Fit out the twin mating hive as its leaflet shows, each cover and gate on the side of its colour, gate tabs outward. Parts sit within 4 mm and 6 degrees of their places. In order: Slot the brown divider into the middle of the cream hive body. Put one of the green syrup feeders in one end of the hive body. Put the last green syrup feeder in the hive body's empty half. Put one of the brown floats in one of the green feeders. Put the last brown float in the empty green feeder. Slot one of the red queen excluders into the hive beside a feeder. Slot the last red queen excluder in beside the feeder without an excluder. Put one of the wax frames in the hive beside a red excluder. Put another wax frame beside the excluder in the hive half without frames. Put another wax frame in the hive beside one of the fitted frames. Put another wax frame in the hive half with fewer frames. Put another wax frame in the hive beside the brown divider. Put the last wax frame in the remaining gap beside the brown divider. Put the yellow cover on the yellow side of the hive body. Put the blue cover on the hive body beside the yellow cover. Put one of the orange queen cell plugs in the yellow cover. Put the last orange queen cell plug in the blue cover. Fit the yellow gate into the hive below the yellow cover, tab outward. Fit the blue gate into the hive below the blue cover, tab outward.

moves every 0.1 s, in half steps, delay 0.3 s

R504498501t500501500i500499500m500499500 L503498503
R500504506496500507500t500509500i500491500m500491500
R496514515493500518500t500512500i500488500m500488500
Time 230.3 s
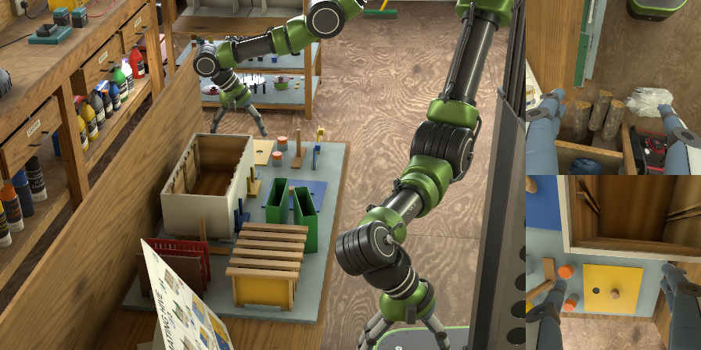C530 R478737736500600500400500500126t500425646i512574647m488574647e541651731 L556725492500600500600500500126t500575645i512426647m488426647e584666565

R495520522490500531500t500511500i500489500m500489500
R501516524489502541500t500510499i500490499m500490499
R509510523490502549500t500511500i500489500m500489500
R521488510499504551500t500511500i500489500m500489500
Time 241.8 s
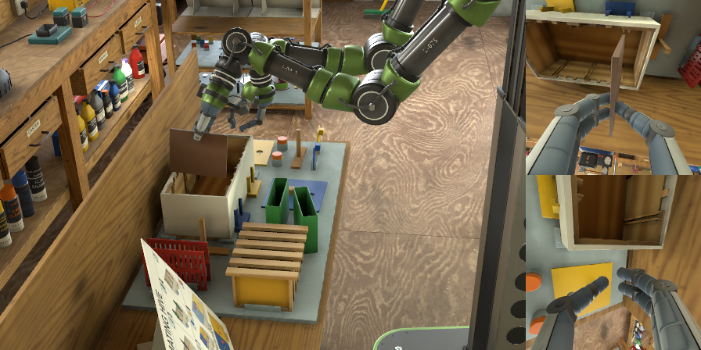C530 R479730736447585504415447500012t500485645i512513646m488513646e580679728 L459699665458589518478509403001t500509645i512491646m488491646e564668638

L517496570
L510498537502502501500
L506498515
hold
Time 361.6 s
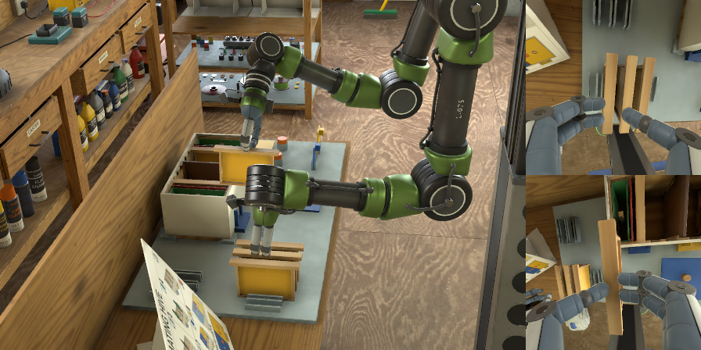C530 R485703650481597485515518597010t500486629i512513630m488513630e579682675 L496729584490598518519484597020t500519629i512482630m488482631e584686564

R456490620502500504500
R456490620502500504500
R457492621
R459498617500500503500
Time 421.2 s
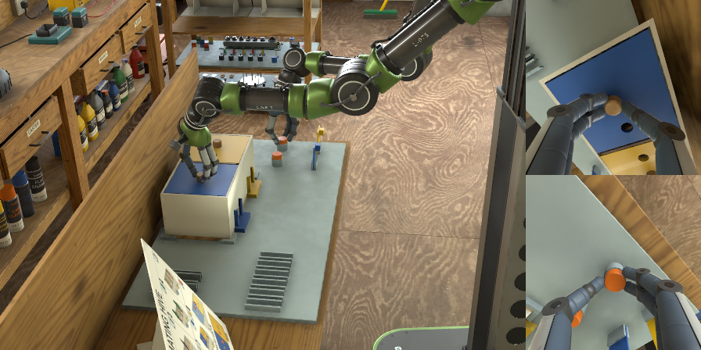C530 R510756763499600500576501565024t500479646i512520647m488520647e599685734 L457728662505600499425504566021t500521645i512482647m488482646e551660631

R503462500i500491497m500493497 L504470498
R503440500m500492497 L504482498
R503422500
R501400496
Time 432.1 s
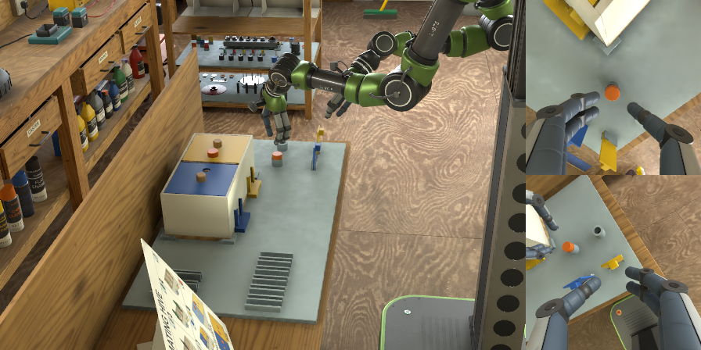C530 R548732755454588512554516583034t500474645i512525647m488525647e669679770 L505742738500600500450500587037t500528645i512473647m488473646e586680676

L503516500
L504534501
L507554501
L504562501
L503556500
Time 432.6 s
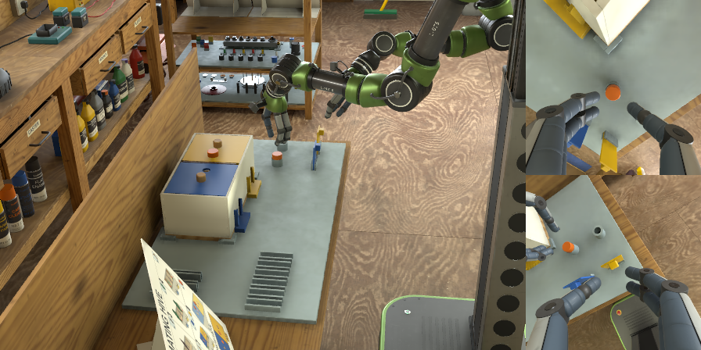C530 R548732755454588512554516583034t500474645i512525647m488525647e669679770 L505744738500600500450500587037t500528645i512473647m488473646e586680676

L503542500
L501522498
hold
L501500498
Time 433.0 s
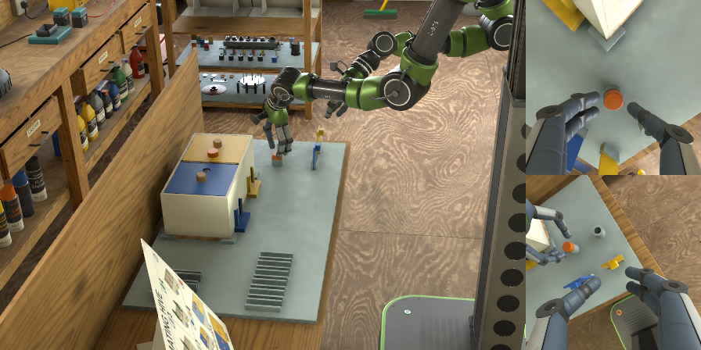C530 R548732755455588512554516583034t500474645i512525647m488525647e669679770 L506754739500600500450500587037t500528645i512473647m488473646e585680677

hold
hold
R504508498t500504500i500495500m500495500 Lt500493500i500508500m500508500
R505516497 L501500498499500502500t500499500i500501500m500501500
R507522495500500503500t500504500i500495500m500495500 Lt500495499i500505499m500504499
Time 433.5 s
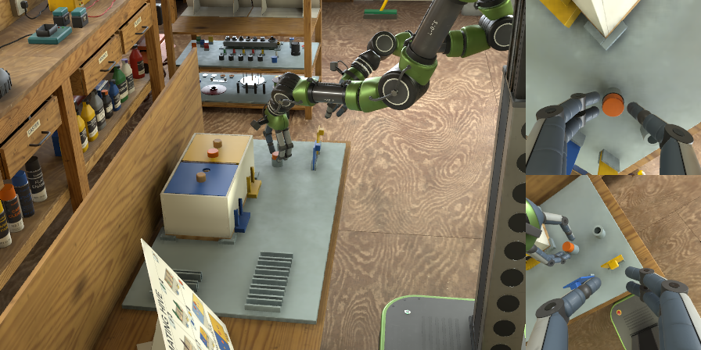C530 R548732755454588512554516583034t500474645i512525647m488525647e669679770 L506756739500600500450500587037t500528645i512473647m488473646e585680677

R505522497t500501500i500499500m500499500 L501500498t500496500i500505500m500505500
R504514498t500505499i500496499m500496499 Li500505500m500504500
R504508498t500501500i500498500m500499500 Lt500497501i500504501m500504501
Rt500506498i500495498m500495498 Lt500501500i500501500m500500501
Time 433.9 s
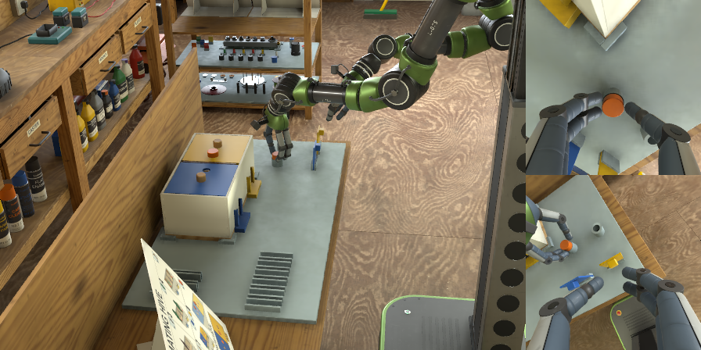C530 R549736755454588512554517583025t500478645i512520647m488520647e670679770 L506756738500600500450500587027t500523645i512479646m488478646e585680677

Rt500501500i500499500m500499500 L501496498t500495498i500505498m500504499
Rt500500501i500501501m500501501 L501484498t500490496i500508497m500508497
Ri500502501m500502501 L501466498t500487495i500510496m500510496
L500446500
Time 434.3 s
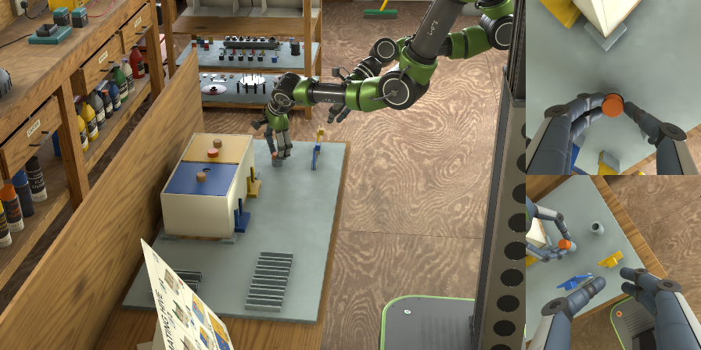C530 R549737755453588512554517583017t500482644i512516646m488517645e670679770 L506756738500600500450500587024t500522645i512481647m488480647e585680677

L503432500t500488496i500511496
L503412500
L501394498
L498382493
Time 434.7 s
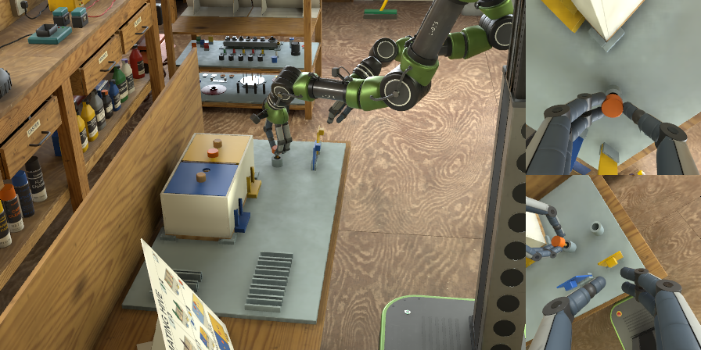C530 R549737755453588512554517583020t500481646i512518647m488518646e670679770 L505748739499600500450500587021t500520644i512481646m488482646e586680676

L490380484500500500500
L474394460500500503500
L456414437500500506500
R501498498 L443446415501500508500
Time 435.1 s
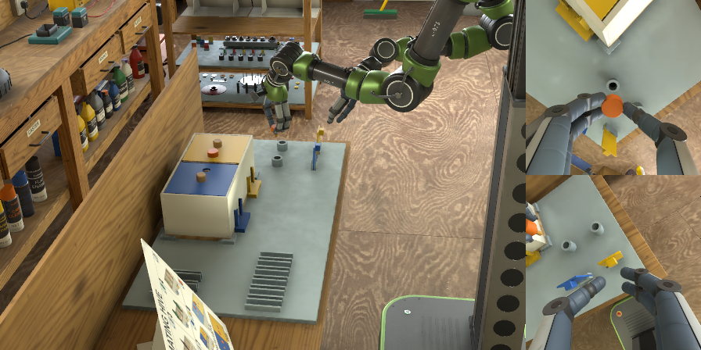C530 R549737755453588512554517583021t500481646i512518647m488518646e670679770 L505729738499600500450500587021t500520644i512481646m488482646e587681676

L434470405502500510500
L429486398501500511500
L428492397501500511500
L428494397501500511500
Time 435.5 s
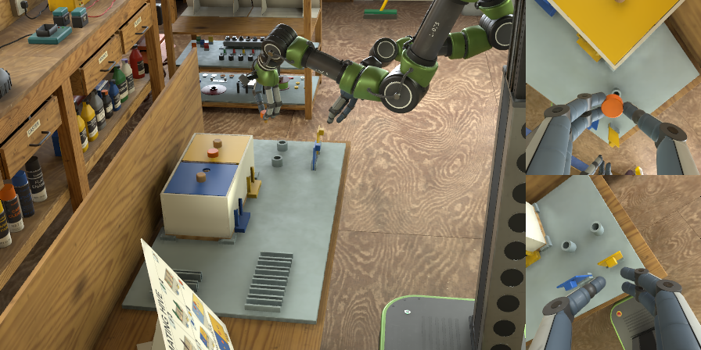C530 R549737755453588512554517583021t500481646i512518647m488518646e670679770 L496717725494600501450497587021t500520644i512481646m488482646e584680672

L429494398502500513500
L429494398502500513500
L430494396502500513500
L429494398501500511500
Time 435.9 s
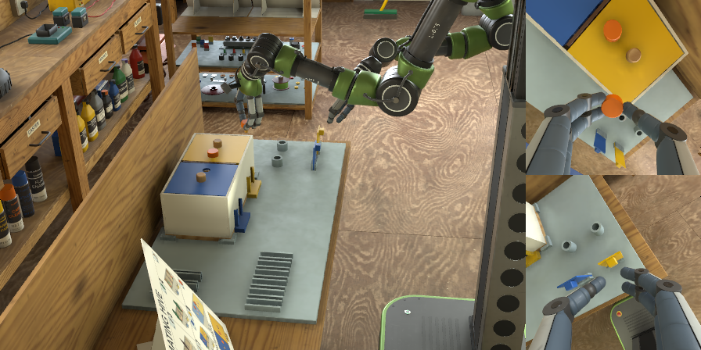C530 R549737755453588512554517583021t500481646i512518647m488518646e670679770 L482716706488599502450492587021t500520644i512481646m488482646e580679668

L429494398501500511500
L432500403501500511500
L439510411501500511500
L456524437
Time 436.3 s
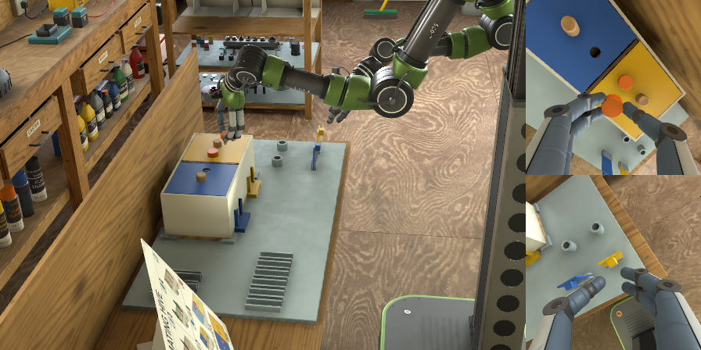C530 R549737755453588512554517583021t500481646i512518647m488518646e670679770 L469715688481598503451488587021t500520644i512481646m488482646e573677662

L477534465
L493526486500500503500
hold
hold
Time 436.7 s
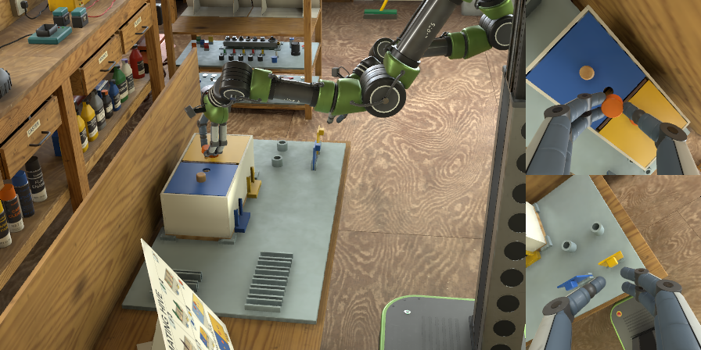C530 R549737755453588512554517583021t500481646i512518647m488518646e670679770 L460719676477597504452485586021t500520644i512481646m488482646e568674658

hold
hold
hold
R493514502500498500500 L502512501
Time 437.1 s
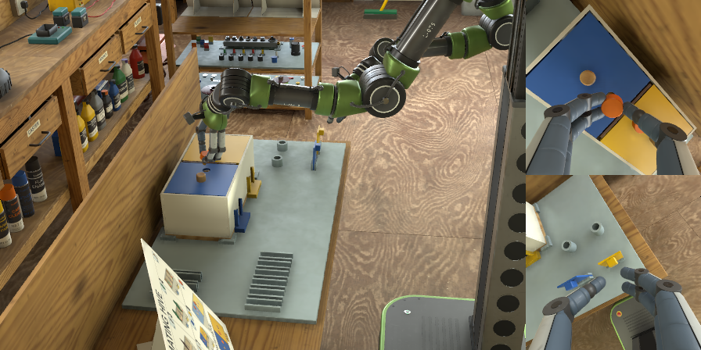C530 R549737755453588512554517583021t500481646i512518647m488518646e670679770 L460721675476597504452484586021t500520644i512481646m488482646e569675658

R486530504 L502526501499498502500
R478548507 L500532500
R474554509 L498528499
R477548509 L498520499
R482536506502500501500 L500514497
